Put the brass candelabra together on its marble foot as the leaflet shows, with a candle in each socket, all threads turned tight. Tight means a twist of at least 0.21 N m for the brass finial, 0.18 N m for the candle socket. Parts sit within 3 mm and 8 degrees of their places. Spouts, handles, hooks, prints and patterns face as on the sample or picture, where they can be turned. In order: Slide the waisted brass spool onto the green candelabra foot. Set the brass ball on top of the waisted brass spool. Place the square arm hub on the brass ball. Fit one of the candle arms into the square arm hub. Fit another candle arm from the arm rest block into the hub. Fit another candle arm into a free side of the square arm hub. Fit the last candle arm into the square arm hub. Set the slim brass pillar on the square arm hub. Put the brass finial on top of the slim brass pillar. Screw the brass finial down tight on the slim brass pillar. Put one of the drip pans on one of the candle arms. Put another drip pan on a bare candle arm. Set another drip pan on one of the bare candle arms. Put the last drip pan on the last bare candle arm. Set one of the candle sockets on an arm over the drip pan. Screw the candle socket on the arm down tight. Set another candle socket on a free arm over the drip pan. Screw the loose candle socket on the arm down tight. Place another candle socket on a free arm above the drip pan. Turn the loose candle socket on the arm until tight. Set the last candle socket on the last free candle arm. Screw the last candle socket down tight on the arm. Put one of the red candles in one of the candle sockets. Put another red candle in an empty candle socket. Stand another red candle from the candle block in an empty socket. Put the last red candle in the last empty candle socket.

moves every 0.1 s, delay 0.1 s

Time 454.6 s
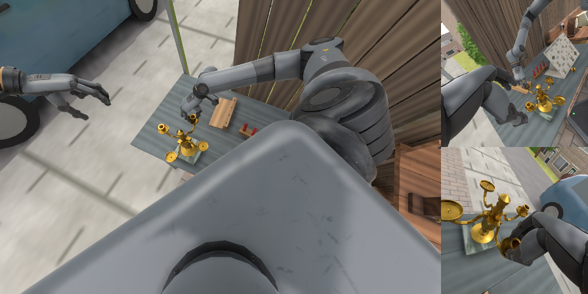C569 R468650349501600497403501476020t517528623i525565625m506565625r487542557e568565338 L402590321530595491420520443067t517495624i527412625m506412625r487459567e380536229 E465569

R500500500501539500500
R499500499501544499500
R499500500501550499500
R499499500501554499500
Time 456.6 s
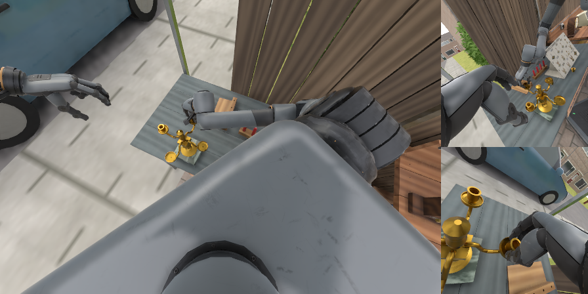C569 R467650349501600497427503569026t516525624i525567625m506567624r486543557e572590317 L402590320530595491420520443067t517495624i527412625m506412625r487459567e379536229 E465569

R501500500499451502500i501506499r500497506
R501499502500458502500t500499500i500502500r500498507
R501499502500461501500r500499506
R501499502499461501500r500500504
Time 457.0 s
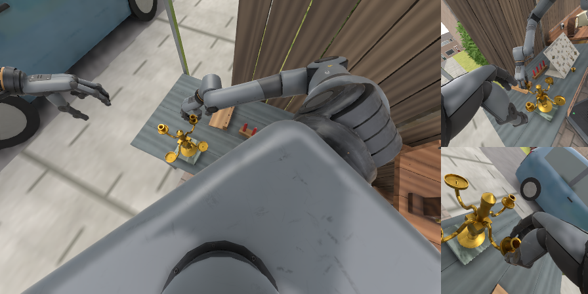C569 R467651349501600498400501503035t516521624i526573625m506572624r487540562e572570333 L402590320530595491420520443067t517495624i527412625m506412625r487459567e379536229 E465569

R501499501499461501500
R499499499499455501500
R499499499499448501500
R498499499499444502500
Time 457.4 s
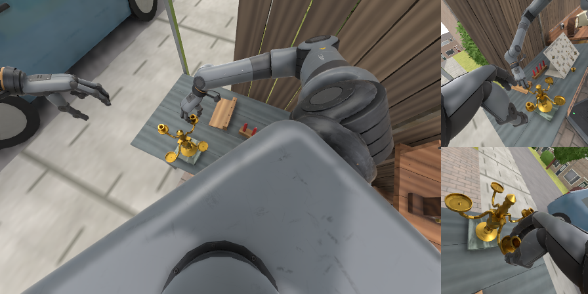C569 R468651350501600499416500446035t516521624i526572625m506572624r487540566e562565339 L402590320530595491420520443067t517495624i527412625m506412625r487459567e379536229 E465569

R498499499499443502500
R498499499499444501500
R499499499499445500500
R499499499500450500500e453497499
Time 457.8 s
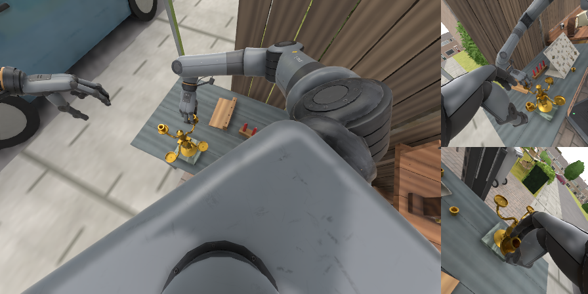C569 R467650350498600498482498402035t516521624i526572625m506572624r487540566e542569341 L402590320530595491420520443067t517495624i527412625m506412625r487459567e380536229 E465569

R499499499500457500500
R500499500500474500500
R500500499500490500500
hold
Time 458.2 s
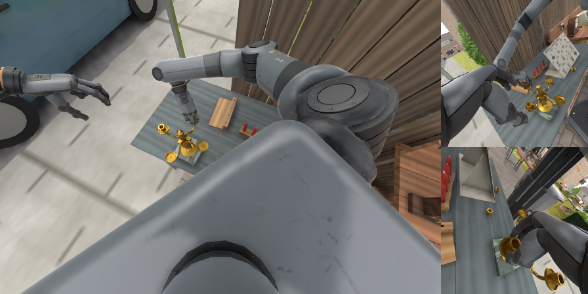C569 R467650350498600497540497408035t516521624i526572625m506572624r487540566e528568340 L402590320530595491420520443067t517495624i527412625m506412625r487459567e380536229 E465569

hold
R500500500t501503500i500496500m500498500
Rt501506500i499494500m500495500
Rt500506500i499494500
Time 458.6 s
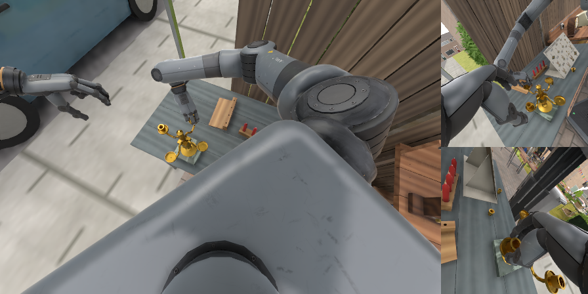C569 R467650350498600497542498409033t516522624i526571625m506572624r487540566e527568340 L402590320530595491420520443067t517495624i527412625m506412625r487459567e379536229 E465569

Rt500505500i499493500m500495500
Rt500505500i500498500m500495500
Rt500500499i500499499m500495500
Rt500503499i500496499m500499500
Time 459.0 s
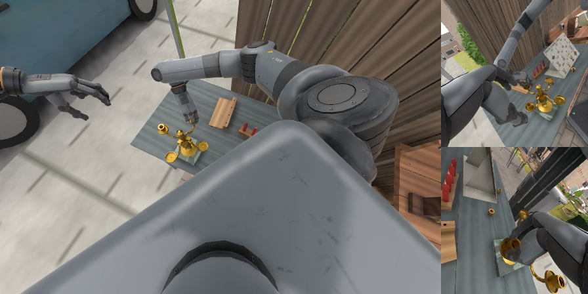C569 R467650350498600497541498409022t517527624i525566625m506566625r487540566e527568340 L402590320530595491420520443067t517495624i527412625m506412625r487459567e379536229 E465569

Rt501507498i499493499m500498499r500500499
R500500500500502499500t501509498m500498498r500500497
R501500500500515499500
R501500500500531499500m500497499r500500497
R502500499500544499500t501509498i500494498r500500497
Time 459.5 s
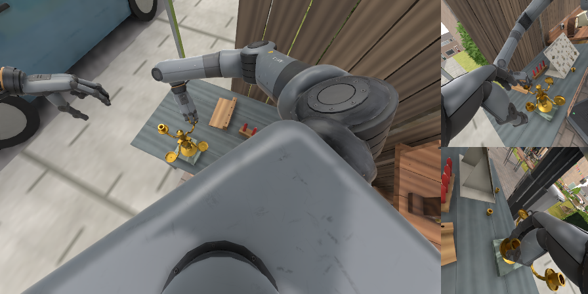C569 R467650350499600497533497406021t516528623i525564625m506565624r487540564e529568340 L402590320530595491420520443067t517495624i527412625m506412625r487459567e380536229 E465569

R502500499500552499500t502510498e546499503
R502500499500555499500t502511498m500496499r500500497
R502500500500556499500
R501500500500555499500i499493498m500496498r500501497e550492495
